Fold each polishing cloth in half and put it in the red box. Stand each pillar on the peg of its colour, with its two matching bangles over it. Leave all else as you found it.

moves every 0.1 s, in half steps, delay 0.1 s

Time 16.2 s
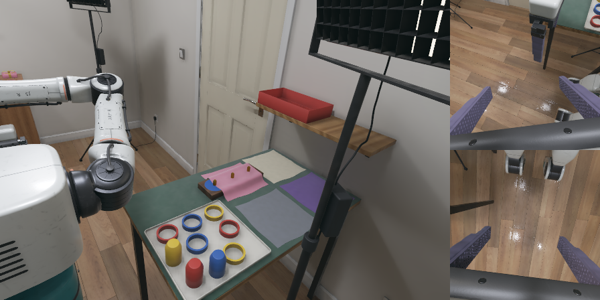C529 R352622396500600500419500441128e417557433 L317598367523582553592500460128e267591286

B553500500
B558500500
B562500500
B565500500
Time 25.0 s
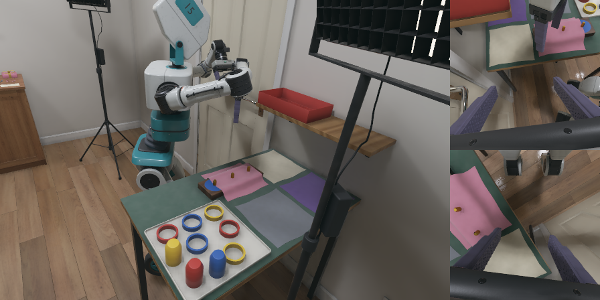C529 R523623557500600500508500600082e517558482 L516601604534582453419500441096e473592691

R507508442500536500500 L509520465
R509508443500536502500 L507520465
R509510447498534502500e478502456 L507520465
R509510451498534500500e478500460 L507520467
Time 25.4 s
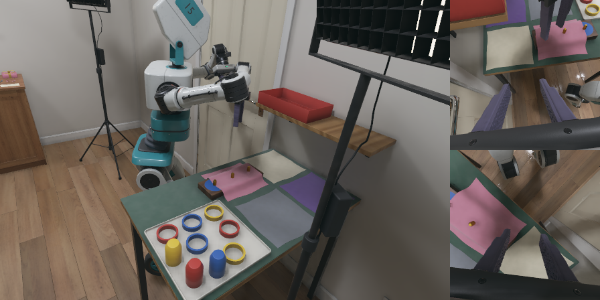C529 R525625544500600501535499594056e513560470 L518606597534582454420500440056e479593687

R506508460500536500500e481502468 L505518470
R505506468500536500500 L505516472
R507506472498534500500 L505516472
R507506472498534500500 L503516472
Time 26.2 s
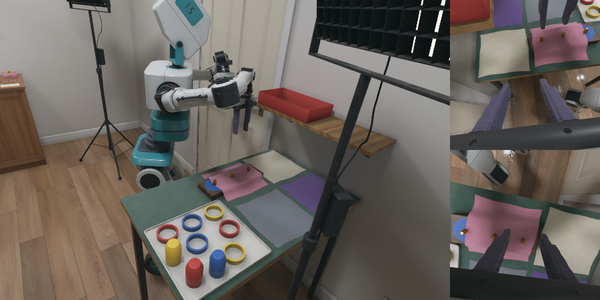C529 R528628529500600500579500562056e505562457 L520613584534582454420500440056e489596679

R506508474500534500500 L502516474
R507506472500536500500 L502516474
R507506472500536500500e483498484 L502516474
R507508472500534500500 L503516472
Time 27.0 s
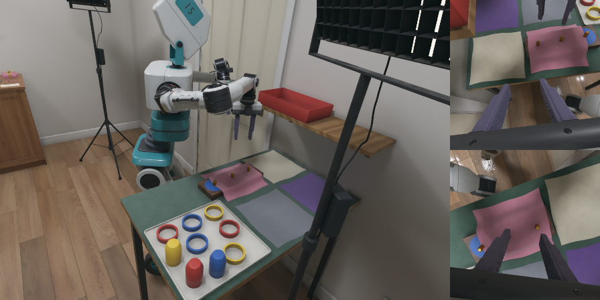C529 R531631517500600500599500512056e499564449 L521620572534582454420500440056e496600670

R506508474498534500500 L500516474
R506510474498536500500 L500518474
R504510474500536500500 L500516474
R504510476500536500500 L500516474
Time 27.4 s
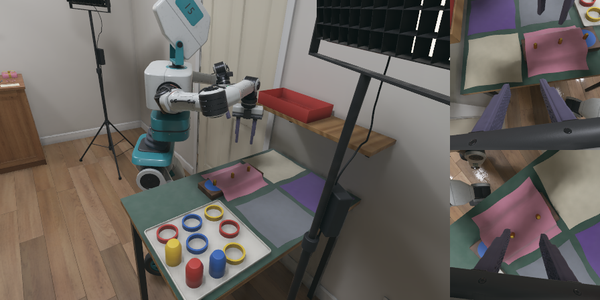C529 R532633512500600500599500485056e496566446 L521624566534582454420500440056e499602665

R504510478500534500500 L500518474
R506510480500534500500e487502489 L498518476
R504510482500536498500e485500489 L498516476
R503508486502536496500 L496518476
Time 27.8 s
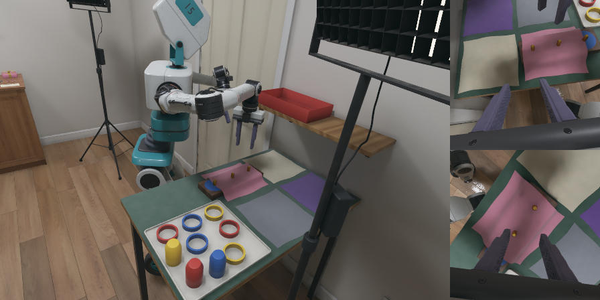C529 R533636506500600500590500456056e492568442 L521629560534582454420500440056e502604659

R503508488502534496500 L496518476
R503510486500534496500 L496518476502500500500
R503510486500534496500 L496518476
R503508488502534496500 L494518475
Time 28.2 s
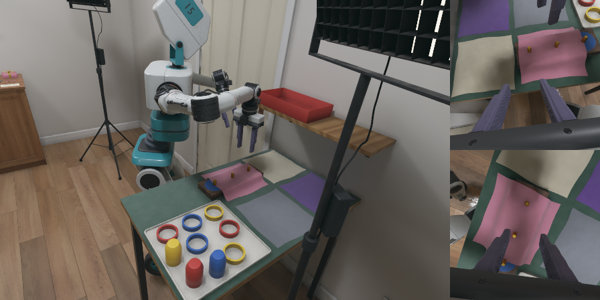C529 R534638503503600501575498434056e489569440 L520633554534582455420500440056e504606653

R503508488502536496500 L494518477
R503510488502536496500 L494518477
R503510488502534496500 L494518477
R503510488502534498500 L494520477500502500500
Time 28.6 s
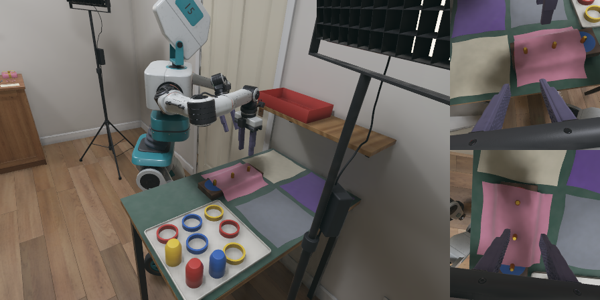C529 R534639501506600501557498418056e487571438 L519636550534582455420500440056e505607650

R503510488500534498500e492498495 L494518475
R503512488500536496500 L494518475
R503510490502536496500 L494518477
R501512490502534496500 L494518477
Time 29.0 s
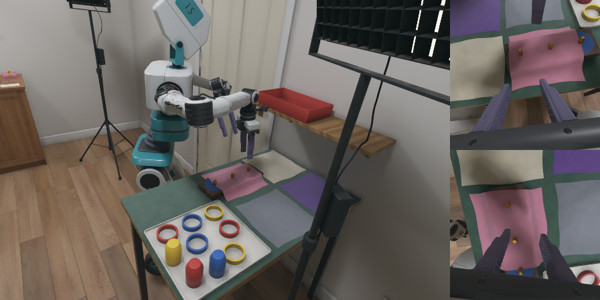C529 R535642498509600500533497406056e485572437 L518640544534582455419500441056e506610645

R501510490500534496500 L494518477
R501510492502534496500 L494520477
R503510492502536496500 L496520478
R503510492502536498500 L494518477502502502500
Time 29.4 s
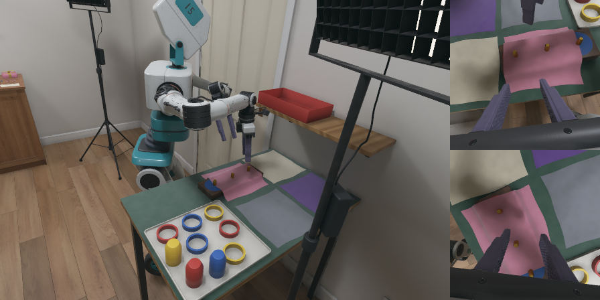C529 R535644496512599499503499400056e483574436 L517645539534582455419500441056e507613639

R503510492500534498500 L496518478
R501510492500534496500 L496518478
R501512492501534494500 L496520478
R501516490498534496500e504498502 L496520478
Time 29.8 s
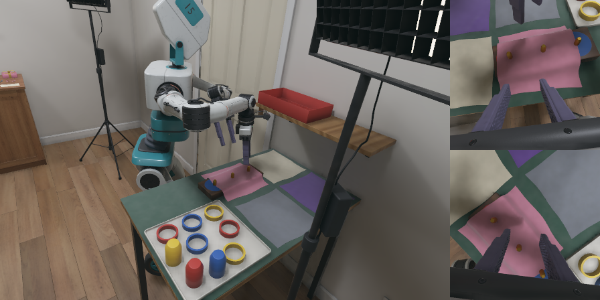C529 R536646495513599497480500402056e483574436 L516649534532583455419500441056e507614635

R501518490496534496500e508492505 L496520478
R501516492497536494500 L498520478
R498516496497536494500 L498522480
R498516496496534496500 L498520478500502500500
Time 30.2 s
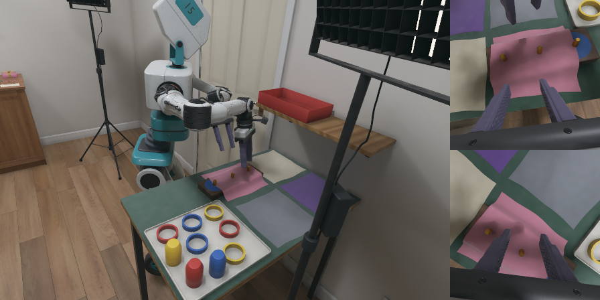C529 R536650492516598490451500413056e485574437 L515654529533583455419500441056e506616630

R498516496496534496500 L498520478
R498514498496532496500 L498520480502500500500
R500508500498520498500 L499512488
R500502500
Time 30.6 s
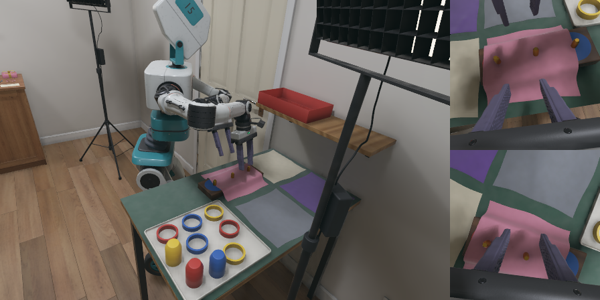C529 R535653492516597484433499426056e488574438 L515658524532584455419500442056e506618627

hold
hold
hold
R498508498498514498500 L499508492
R498514498496528496500 L498518484
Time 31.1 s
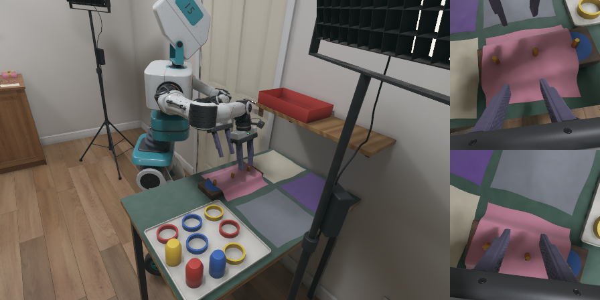C529 R535653492516597484431499428056e488574438 L515658524532584456419501442056e506618626

R498512498496528496500 L498518482
R500508498498520498500 L501510488
L501504494500502502500
hold
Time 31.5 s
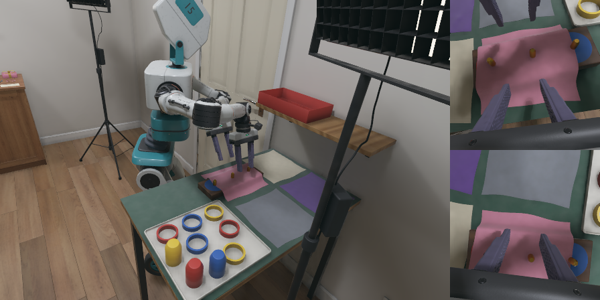C529 R535656491515597479419500442056e491574440 L515661521532584456419501442056e505619623

L500500500500500500500
hold
R498502500 L498502500
R498512502 L500512502
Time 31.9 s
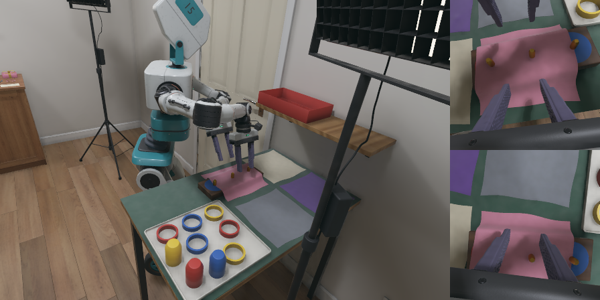C529 R535656491515597479418500442056e491574441 L515662521531584456418500442056e505619623

R498524502e506500505 L500524502
R498536500500502498500 L498540500e495512506
R498546502 L498548500
R494550501 L500552502
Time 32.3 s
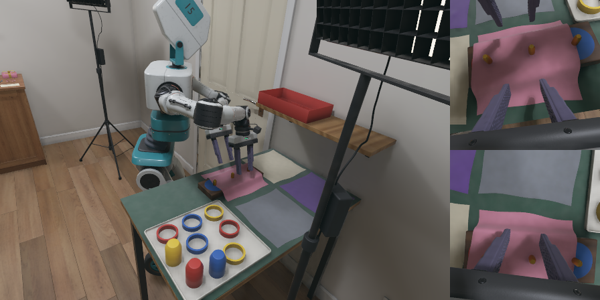C529 R535662492515597479418500443056e493576441 L514668521531584456418500442056e504622624

R496548502 L498550502500502500500
R496538502 L498540500
R496526500 L500528500
R500512500500500500500 L500514500
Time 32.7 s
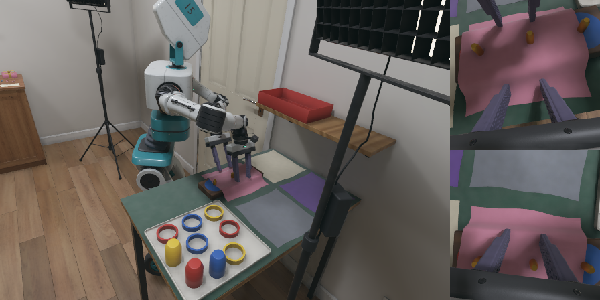C529 R534671492515597479418500443056e495578442 L514677521531584455418500443056e502626625

R500504500
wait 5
R500502500
L500502500
R500504500
hold
hold
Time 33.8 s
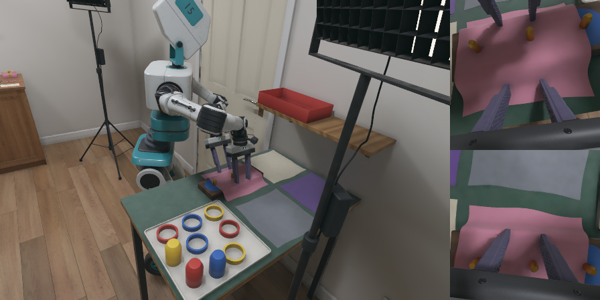C529 R534672492515596479418500443056e495579443 L514679521531584455418500443056e501627626

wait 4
L500504498
R500506500
hold
L500504500500500500500
hold
hold
R500506500500502500491 L500504500500500500491
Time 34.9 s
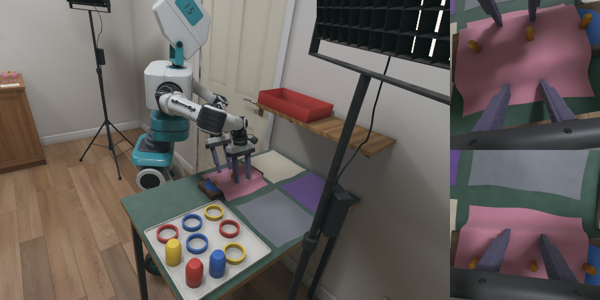C529 R534672492515596478418500443056e495579443 L514679521531584455418500443056e501627626

hold
hold
L502506498502500500491
R500506498502500500491
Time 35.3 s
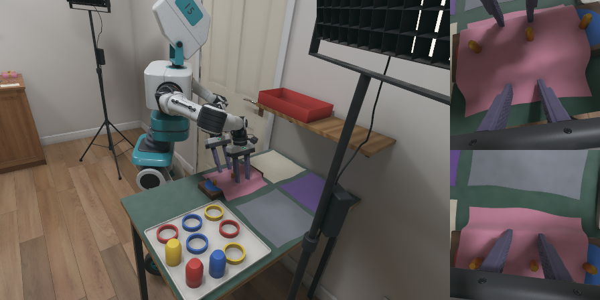C529 R534672492515596478418500443048e496579443 L514679521532583455418501443042e501627626

L500504500502500502491
R500506498500500500491
L502506500500500500491
R502506500500500500491
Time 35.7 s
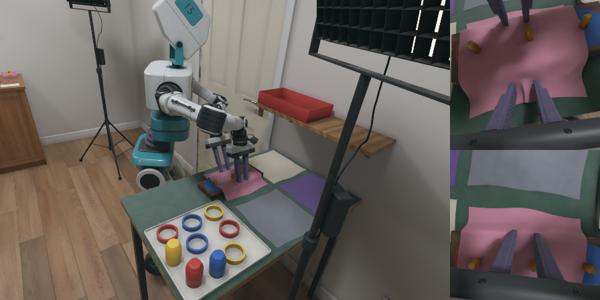C529 R533672492515596478418500443031e495579443 L514679521531584455418500443025e501627625

L502506502502500500491
R502504500500500500491
R502506500 L502506500502498500493
R504506498500500500494 L502508500
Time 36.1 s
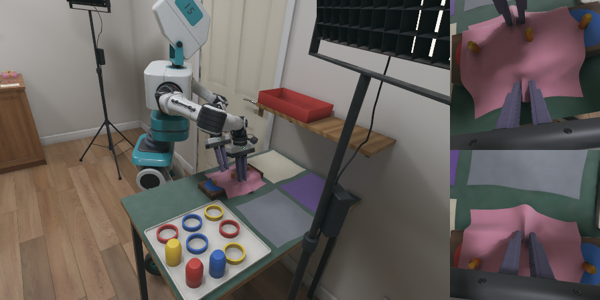C529 R533672492515596478418500443015e496579443 L514679520532584455418501443008e501627625

L502506500500500500497
R504504498502500498496
L502508502502500502497
R506506499500500498497
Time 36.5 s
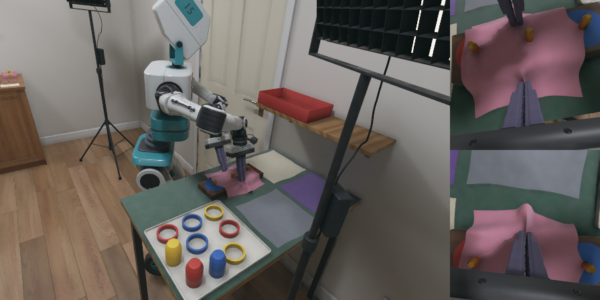C529 R533672492515597479418500443003e495579442 L514679520532583455418501443002e501627625

hold
L502508500
R506504499
hold
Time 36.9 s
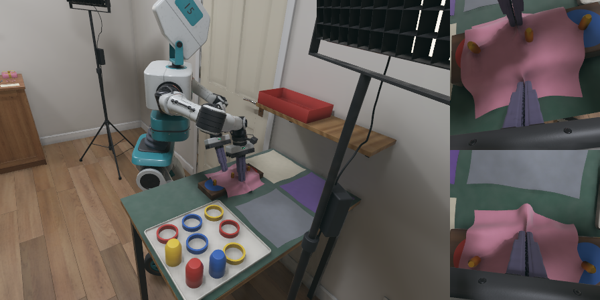C529 R533672492515597479418500443002e495579442 L514679520532583455418501443002e501627625

L502510502
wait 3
R506506497
hold
hold
R506502497 L502504502
R506496497 L502498502
R506490497 L502488502
R508484499 L502480502
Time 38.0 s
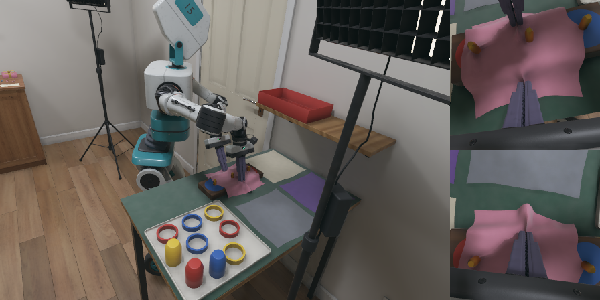C529 R533672492514597479418500443002e495579442 L514678520531584455418500443002e502626625

R508480499 L502476500
R508480499 L500474500
R506480499 L498476500
R504478498 L500476500
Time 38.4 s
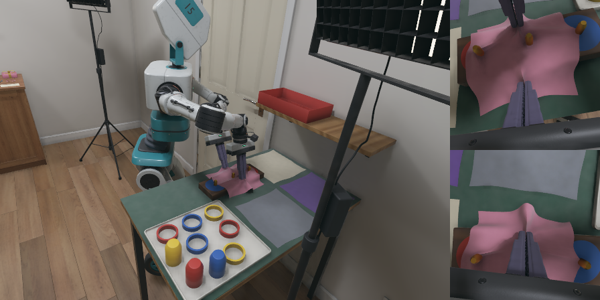C529 R533669492514597479418500443002e494578442 L514674521531584455418500443002e503625625

R506478499 L500476500
R506476499 L498476502
R504476498 L498476502
R504476498 L498476502
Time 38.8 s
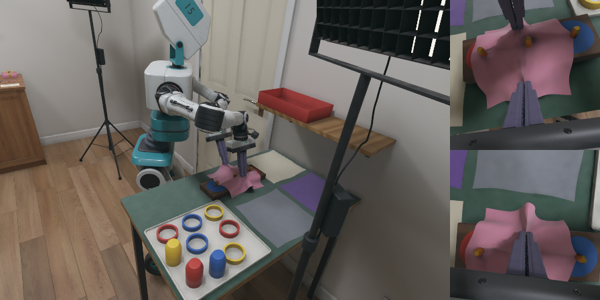C529 R533665492515597479418500443002e493577441 L514668521531584455418501443002e504622624

R504474498 L498476502
R504474498 L498478502
R504478498 L496482502500500502500
R504484500 L496488502
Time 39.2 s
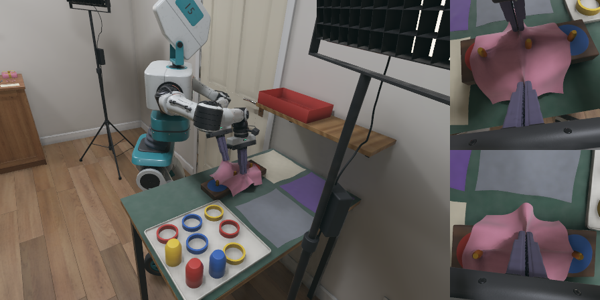C529 R533662492515597479418500443002e492576441 L514663521531584455418500443002e505621624

L498494502
hold
hold
R504492498
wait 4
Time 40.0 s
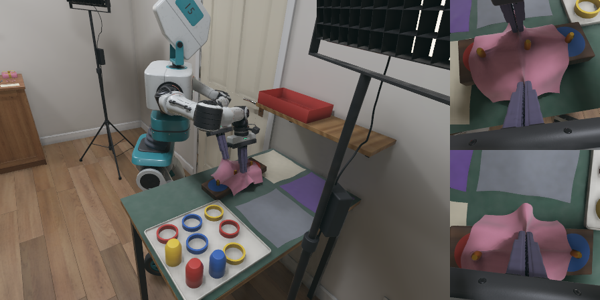C529 R533660492515597479418500443002e492576441 L514662521531584455418500443002e505620624

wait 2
R500496500 L496502504
R498498500498500498500 L492504503
R494500501 L489508505502500500500
R492504503 L487510505
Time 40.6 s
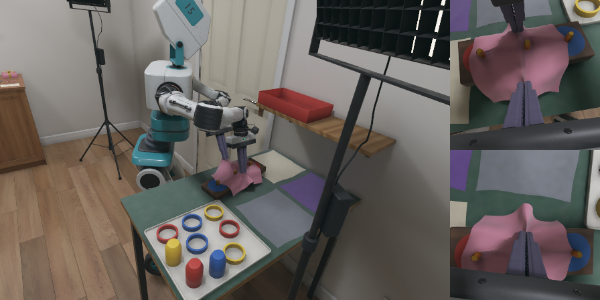C529 R533661492515597479418500443002e492576441 L513662521531584455418500443002e505620624

R492506503 L487512505
R492508501 L487514505
R496508502e504496502 L492516503
R498510500 L494518501
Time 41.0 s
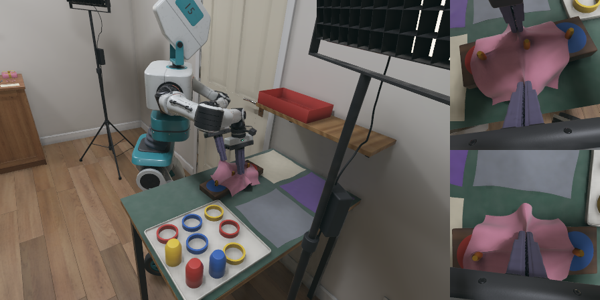C529 R530664494515597479418500443002e493577441 L511665521531584456418500443002e504622624

R500508498 L496518502
R502508498 L498518502
R504508498 L500518500
R504510498 L502518500
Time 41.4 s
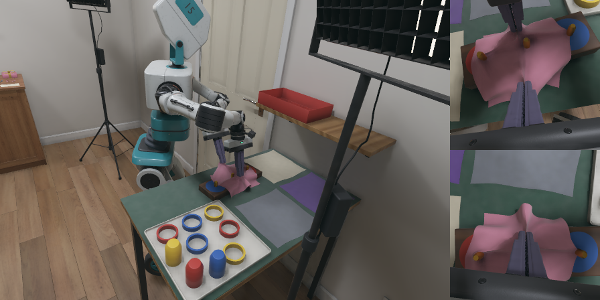C529 R531667493515596478418500443002e494577442 L511669521531584456418500443002e503624624

R504512498 L502518500
R504512498 L502516498e502500500
R502510498 L502512498
R502506500 L502508498
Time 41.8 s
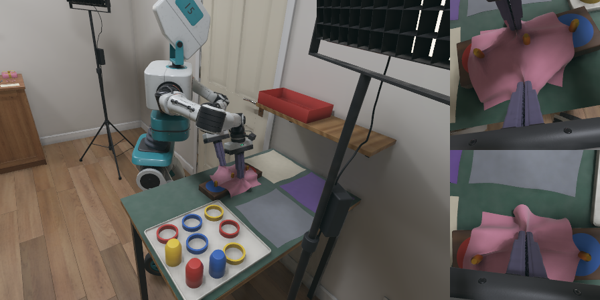C529 R531669493515596478418500443002e495578442 L511672521531584456418500443002e503624624

hold
hold
R500500500
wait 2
R500500500506500505500 L504492496
R500500500513500509500 L511484493498500498500
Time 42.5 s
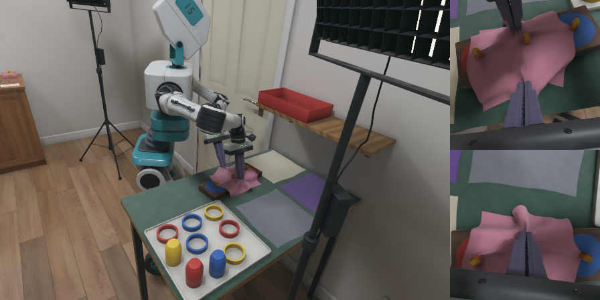C529 R531670493515597479418500443002e494579442 L511673521531584456418500443002e503624624

R500500498521500514500 L517478490
R498500500526500519500 L521472486498500498500
R498498500528500519500 L524468484496500498500
R498498500528500519500 L526470484
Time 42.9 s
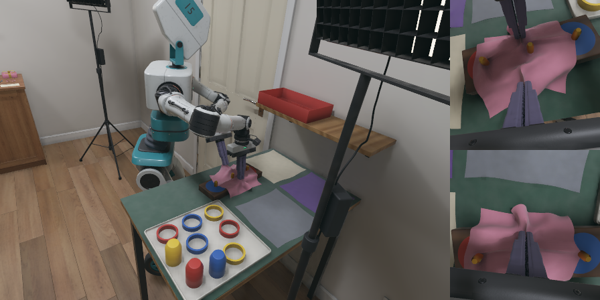C529 R531670493503600495418500443002e487581437 L515667518532583455418500443002e504621622

R498498500528500519500 L528474483
R496498500526500519500 L528480481496500498500
R496496502525500516500 L530488479
R496496502521500516500 L536496477496500498500
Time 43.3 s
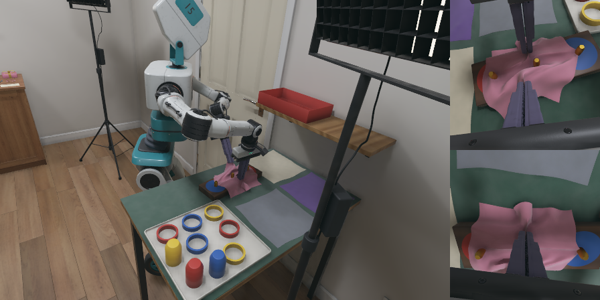C529 R531669493491599514418500443002e483582435 L521663515533582453418500443002e505619620

R496496502521500514500 L536504475496500498500
R494496501521500514500 L534510475496500496500
R494496499515500511500e500500500 L526522480
R494496499507500507500 L517532488
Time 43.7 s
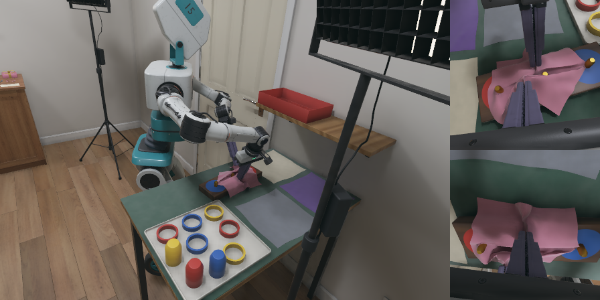C529 R530669494481594529418501443002e483584434 L528663510534580451418500443002e505619617

R498496500504500504500 L511530493498500500500
R498496500 L504524496
R498496500502498502500
L502506502
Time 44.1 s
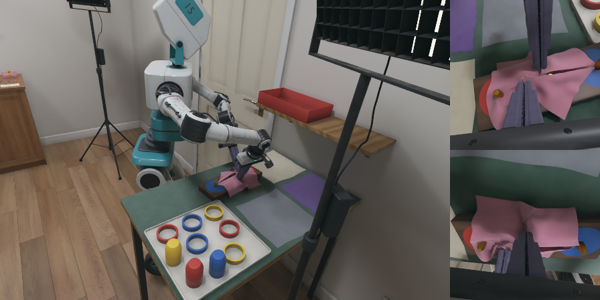C529 R529669494478592533417500444002e483584435 L531669507534580450417500444002e504621616

hold
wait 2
L502508502
L502514502
L502518502
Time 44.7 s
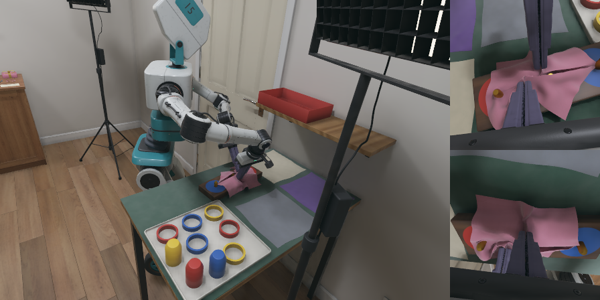C529 R529669494478592533418500443002e483584435 L531670507534579450417500444002e504622616

L502516502
L502514502
L502516500
L502518502
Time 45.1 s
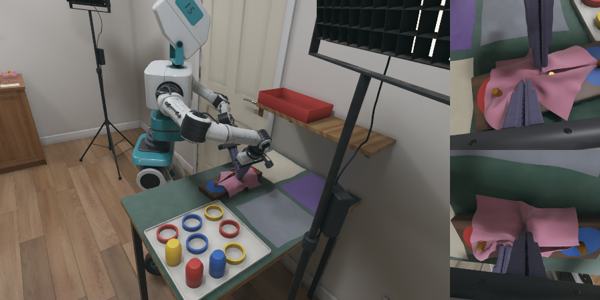C529 R529669494478592533418500443002e483584435 L531671507535579449417500444002e503623616

L502522502
hold
L502524502
hold
hold
